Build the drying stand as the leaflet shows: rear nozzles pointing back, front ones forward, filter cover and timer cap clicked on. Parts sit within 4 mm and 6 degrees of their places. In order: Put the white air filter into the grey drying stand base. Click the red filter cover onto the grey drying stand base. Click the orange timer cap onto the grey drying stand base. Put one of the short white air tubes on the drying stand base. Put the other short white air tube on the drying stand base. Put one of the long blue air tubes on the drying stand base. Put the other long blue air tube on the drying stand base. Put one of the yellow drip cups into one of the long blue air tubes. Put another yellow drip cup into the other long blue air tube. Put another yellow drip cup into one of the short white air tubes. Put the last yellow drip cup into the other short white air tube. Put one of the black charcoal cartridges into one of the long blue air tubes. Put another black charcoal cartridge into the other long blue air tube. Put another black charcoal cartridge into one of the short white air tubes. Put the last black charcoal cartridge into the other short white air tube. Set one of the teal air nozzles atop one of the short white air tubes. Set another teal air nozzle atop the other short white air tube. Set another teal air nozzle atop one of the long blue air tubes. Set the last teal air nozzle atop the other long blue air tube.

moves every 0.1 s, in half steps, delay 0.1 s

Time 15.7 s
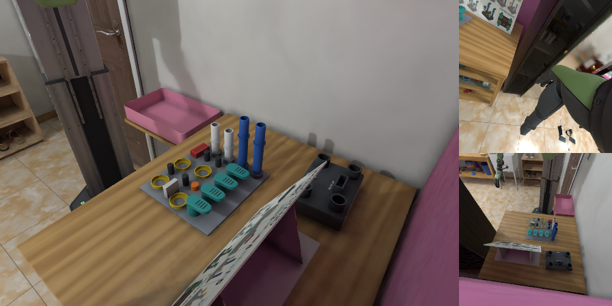C537 R314606383500600500557500418096t515488623i521606624m504606625r487607622e267500431

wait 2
Ri501500500r500489501
Ri502500500m501500500r500458494
Rm502500500r502436467
Rm502500500r503448447
Ri501500500r502477457
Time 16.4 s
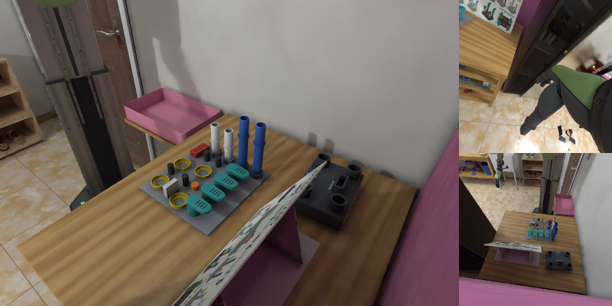C537 R314606383500600500557500418096t515488623i523605624m505606625r488564614e267500431

Rr501496478
Rr500499493
Rr500500495
R503498503498500499500r500501496
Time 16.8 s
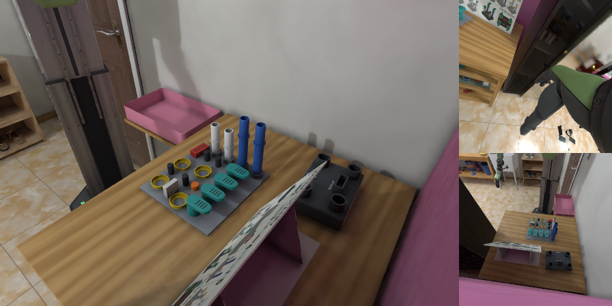C537 R314606383500600500557500418096t515488623i524605624m506606625r490539570e267500431

R505496507495500496500t500501500i500499500m500499500
R508494512492500494500t500509501i500488501m500491500
R514492517489502491500t500512501i500485501m500488500
R520488520485502490500t500514501i500487500m500488500
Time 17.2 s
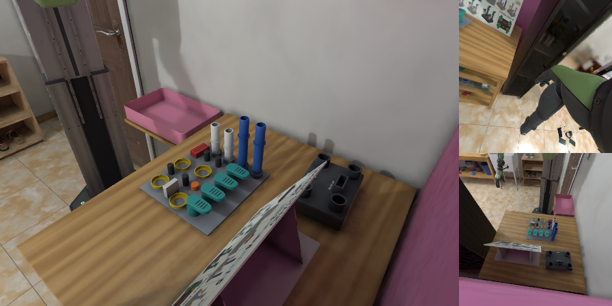C537 R315605384502600497557496418096t515490623i524602625m506604625r490540566e263502434

R524488521483502489500t500511500i500489500m500488500
R527488518483504489500t500510500i500488500m500488500
R528488516482504490500t500513500i500487500m500488500
R529488512482506493500t500513500i500488500m500488500
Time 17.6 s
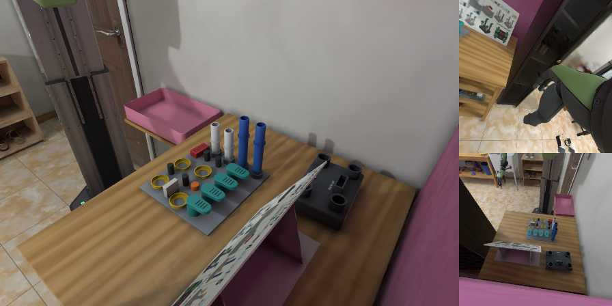C537 R320603387510599486554483418065t515506624i524584625m506588625r490540566e254512444

R529486509482506493500t500511500i500488500m500488500
R530486505484508494500t500510500i500495500m500488500
R529486503484510494500t500508500i500495500m500495500
R528486501485512495500t500503500i500498500m500495500e506592545
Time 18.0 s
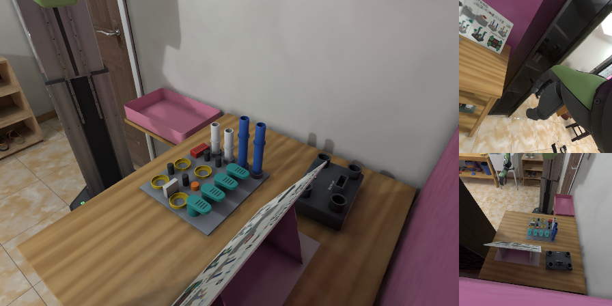C537 R326600388514596474550471418036t515520624i524570625m506573625r490540566e250528454

R530486499487514497500t500503500
R531488495490514499500t501509498i500495499m500494498r500500499
R531486492490514499500t500501500i500499500m500499500r500499500
R531486492493514499500t500499500i500501500r500500501
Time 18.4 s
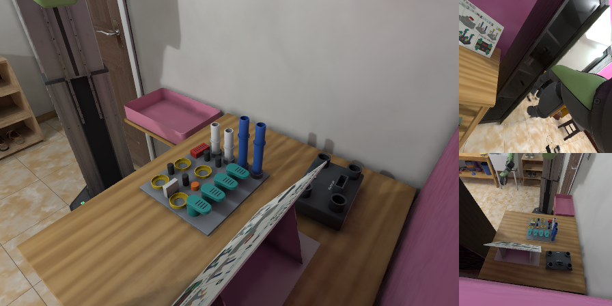C537 R332597388513592464541462417026t515526624i524567625m506567625r490540566e253546463

R532484493496514499500t499497501r500500501
R531482495497510500500
R529484496498508499500
R523488498500506497500
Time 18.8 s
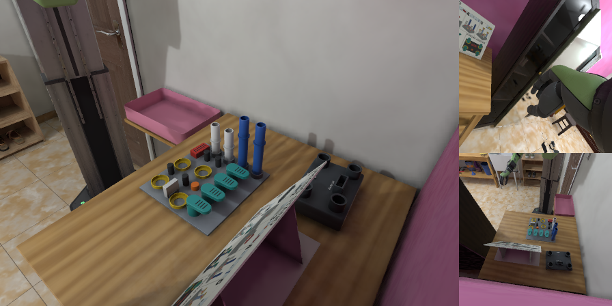C537 R338594386509591460533459415027t515526624i524568625m506567625r490540567e263562467

R517490499
R508492499500502500500
hold
hold
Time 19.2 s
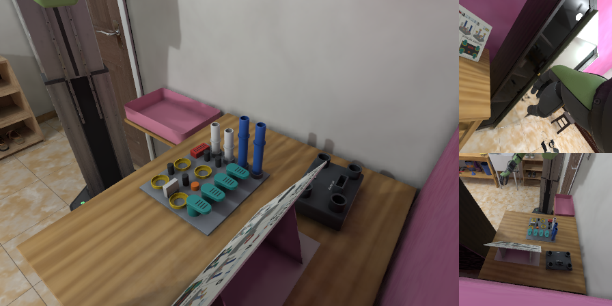C537 R342592386509591459530459414027t515526625i524568625m506567625r490540567e268568468

hold
B500500504
B500500513
B500500528
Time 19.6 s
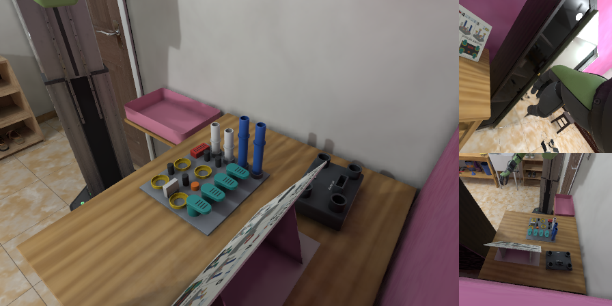C537 R342592386509591459531459414027t515526625i524568625m506567625r490540567e268568468

R506500500 B500500542
B500500554
B500500564
B500500572
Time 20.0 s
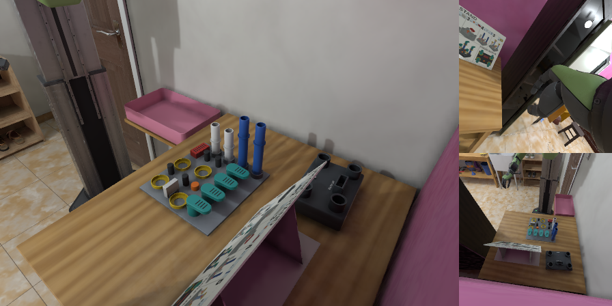C537 R362592387514591461541459419027t515526625i524568625m506567625r490540567e277569460

R501500502 B500500577
B500500578
B500500579
B500500576
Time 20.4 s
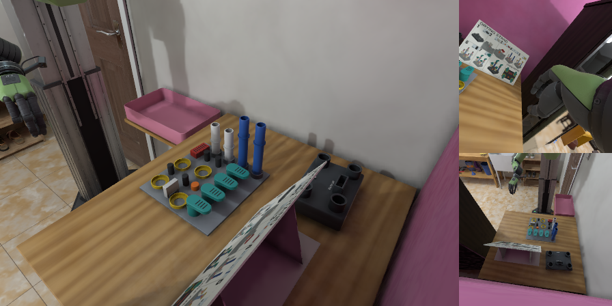C537 R394592394522591465558459430027t515526625i524568625m506567625r490540567e295569447

B500500571
B500500562
B500500552
B500500540
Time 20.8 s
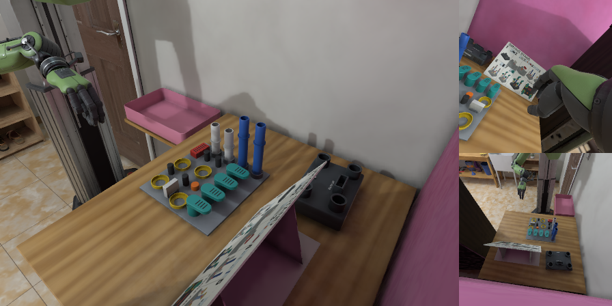C537 R420592406529591470570459442027t515526625i524568625m506567625r490540567e314569439

R497500499 B500500527
B500500513
R495500497
R498498499
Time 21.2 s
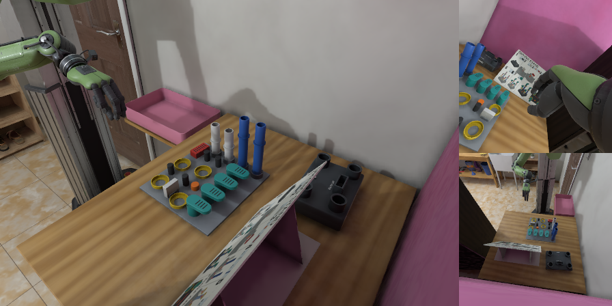C537 R429592411530591472574459447027t515526625i524568625m506567625r490540567e322569436

hold
hold
hold
R500502500
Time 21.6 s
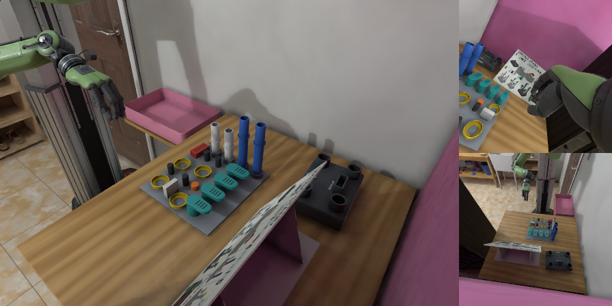C537 R428592411531591472574459447027t515526625i524568625m506567625r490540567e321568436

R500508500e500508500
R500518500e500518500
R500528500e500530500
R500536500e500538500
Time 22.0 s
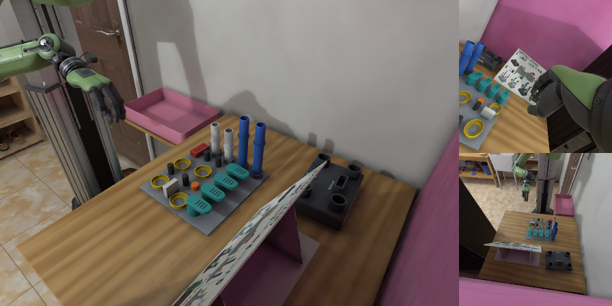C537 R428594411531591472574459447027t515526625i524568625m506567625r490540567e321570436

R500546500e501544502
R501554502e500550506
R499554502e499550504
R498550501e499548502
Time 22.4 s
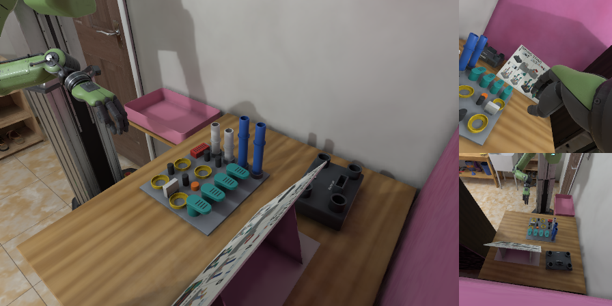C537 R428604411530591472574459447027t515526625i524568625m506567625r490540567e321579437

R500550500e500548500
R500548500e501548502
R501546502e500546500
R501546502e500546500
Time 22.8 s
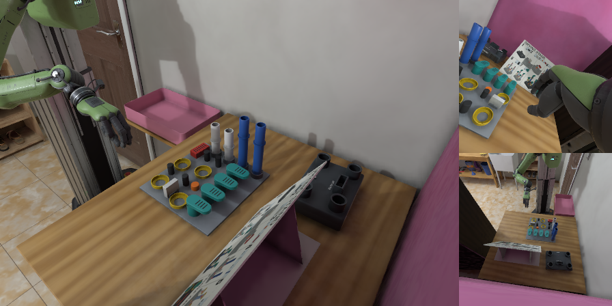C537 R428615411530591472574459447027t515526625i524568625m506567625r490540567e321589437

R500548500e500546500
R500550500e500548502
R500550500e500548502
R499548502e500548500
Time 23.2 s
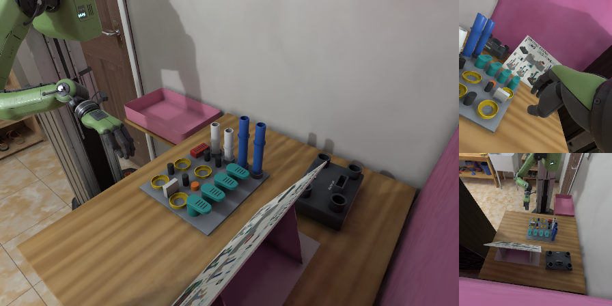C537 R428625411530591472574459447027t515526625i524568625m506567625r490540567e321599437

R499548502e500546500
R500546502e500546500
R500548500e500548502
R500546500e500546500
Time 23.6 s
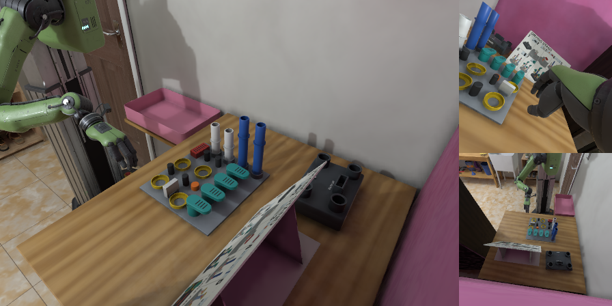C537 R428634411530591472574459447027t515526625i524568625m506567625r490540567e321609437

R500550500e500548500
R500548500e500546500
R500544502e500546500
R500536502e501542496
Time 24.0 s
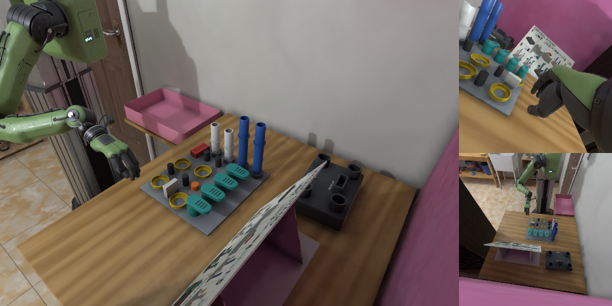C537 R428644411530591472574459447027t515526625i524568625m506567625r490540567e321619437

R500526500e501532496
R500516500e499518496
hold
hold
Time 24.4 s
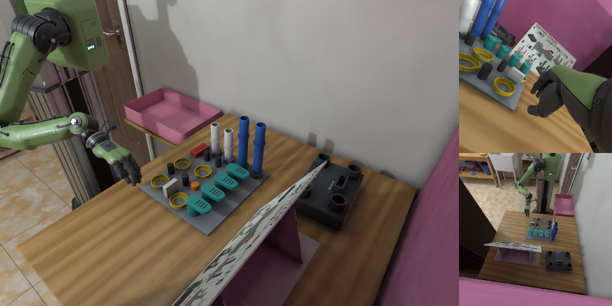C537 R428649411531591472574459447027t515526625i524568625m506567625r490540567e321625436

hold
hold
R506498498500502500500
R514494498499504502500
R525488500499508504500
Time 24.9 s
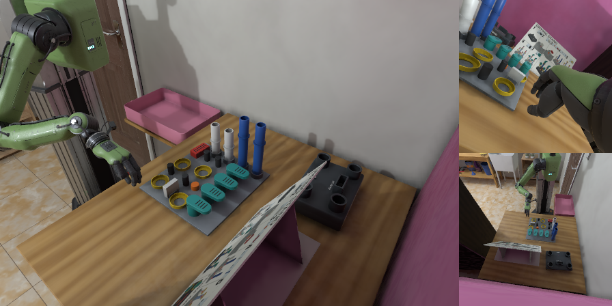C537 R429649411531591472574459447027t515526625i524568625m506567625r490540567e322626436

R533482500500508506500
R539478500502508506500
R542476502502506508500
R544476503502504510500
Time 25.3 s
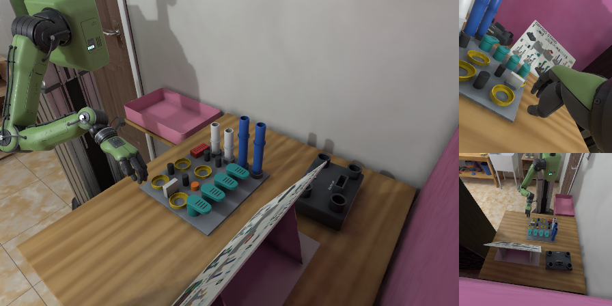C537 R435646411526592470572461443027t515526625i524568625m506567625r490540567e333634441

R546474503503504512500
R546476501505502511500
R545480499505502513500
R543486497508500514500
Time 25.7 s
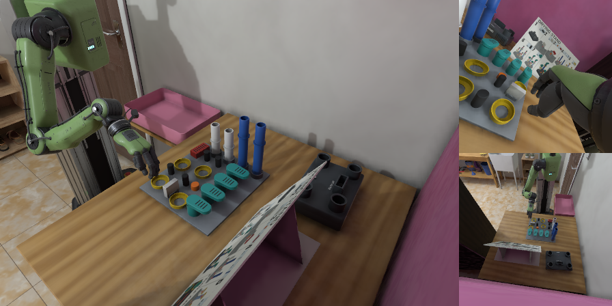C537 R444641411518594472573468440027t515526625i524568625m506567625r490540567e352638446

R540490496508500514500
R538496494510500514500
R535500493510502514500
R533506492509502512500
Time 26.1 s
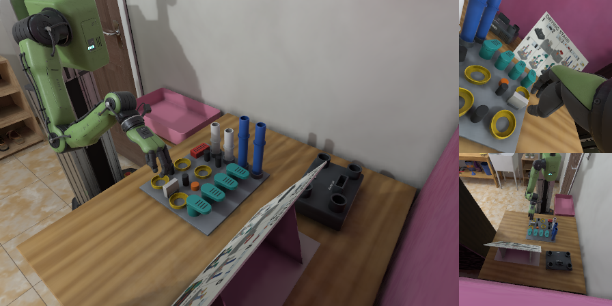C537 R452639411508597478576480438027t515526625i524568625m506567625r490540567e368636448

R527512493509502512500
R520514497508500508500
R512512499505500505500
R506510499503500503500
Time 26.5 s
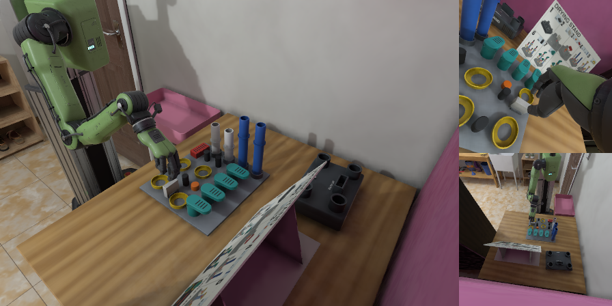C537 R457641410499599485577491437027t515526625i524568625m506567625r490540567e378633449

R501506498
R502504500
hold
hold
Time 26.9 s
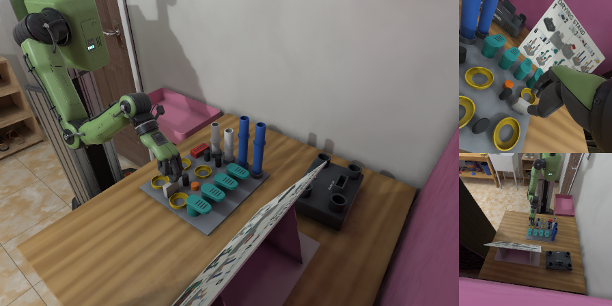C537 R458643410498599486577493436027t515526625i524568625m506567625r490540567e379633449

hold
R499512502
R499524502500498500500
R499534502500496500500
R500534500
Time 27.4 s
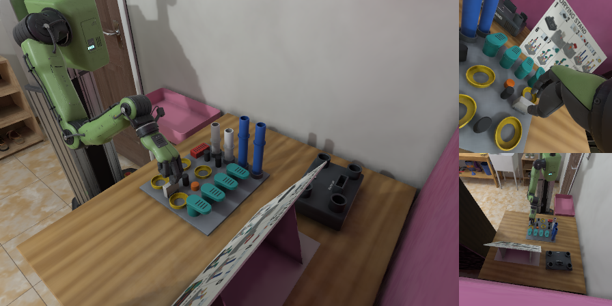C537 R458645410498599486577493437027t515526625i524568625m506567625r490540567e378634450

R500530500
R500520500
R500510500
hold
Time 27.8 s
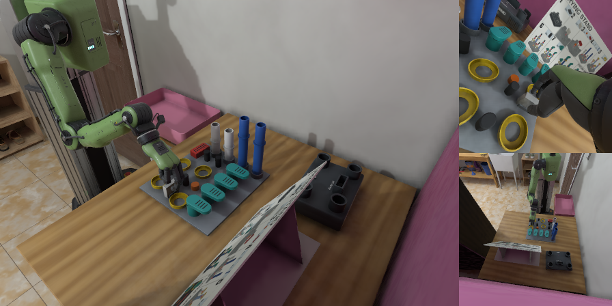C537 R458651410498599486578493438027t515526625i524568625m506567625r490540567e376635451

hold
Rt500505500i500496500m500496500
Rt500506500i500495500m500495500
Rt500506500m500495500
Rt500505500i500495500m500495500
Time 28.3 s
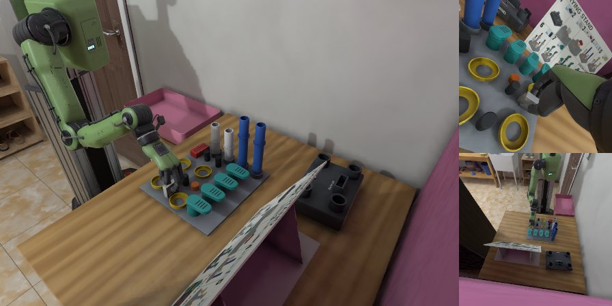C537 R458651410498599486578493438021t515529625i524565625m506564625r490540567e375635451

Rt500505500i500495500m500495500
Rt500501500i500495500m500494500
Rt500502499i500499500m500499499
Rt501509497i499497499m500497498r500500499
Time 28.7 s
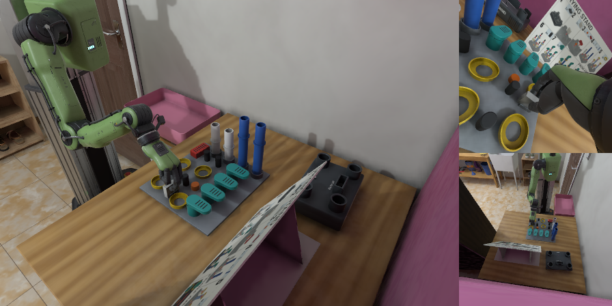C537 R458651410498599486578492438013t515532625i524560626m506560626r490540567e375635451

Rt502518495i499495498m500494497r500500497
Rt502521493i499492497m500491496
R500498502i499491497r500500497
R501490502m499490495r500500497
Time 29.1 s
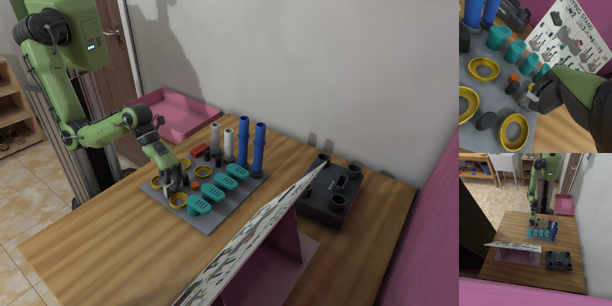C537 R458651410498599486578493438011t515534624i524560625m506560626r490540564e375635451

R500480500r500500497
R500470500r500500497
R500464500
R502468499500500500500m500490496r500501497
